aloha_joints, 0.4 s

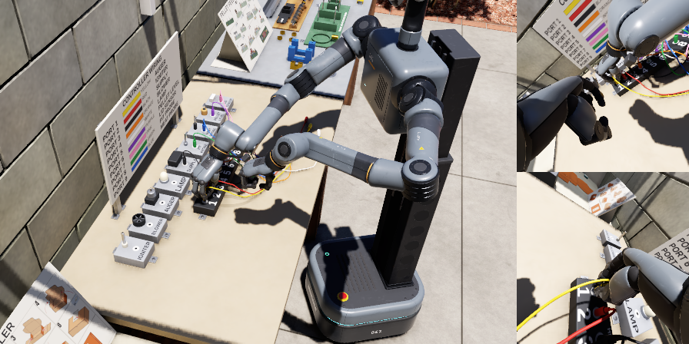R joints 56 5 -53 53 32 -46 22, 704 98 70, 9 2 -100, 83 56 9, 2, tips 17 36 123, 24 53 124, 6 55 124, -14 42 57. L joints 40 80 -49 123 61 -51 34, 561 219 194, -1 0 -100, -90 43 1, 10, tips 17 -28 108, 26 -64 109, 6 -44 75, -13 -40 66. Torso joints 744. Base. Camera 822 1434 1361, -16 -73 -66, -98 19 3
[0.698, 1.401, -0.857, 2.151, 1.071, -0.886, 0.589, 0.10, 0.017, -0.028, 0.108, 0.026, -0.064, 0.109, 0.006, -0.044, 0.075, -0.013, -0.040, 0.066, 0.978, 0.095, -0.928, 0.925, 0.555, -0.795, 0.390, 0.02, 0.017, 0.036, 0.123, 0.024, 0.053, 0.124, 0.006, 0.055, 0.124, -0.014, 0.042, 0.057, 0.744, 0.000, 0.000, 0.000]

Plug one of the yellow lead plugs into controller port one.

[0.703, 1.393, -0.860, 2.140, 1.076, -0.890, 0.582, 0.11, 0.017, -0.028, 0.107, 0.026, -0.064, 0.109, 0.006, -0.044, 0.075, -0.013, -0.040, 0.066, 0.978, 0.075, -0.937, 0.863, 0.566, -0.753, 0.372, 0.00, 0.016, 0.057, 0.114, 0.024, 0.049, 0.123, 0.006, 0.039, 0.114, -0.014, 0.043, 0.057, 0.743, 0.000, 0.000, 0.000]
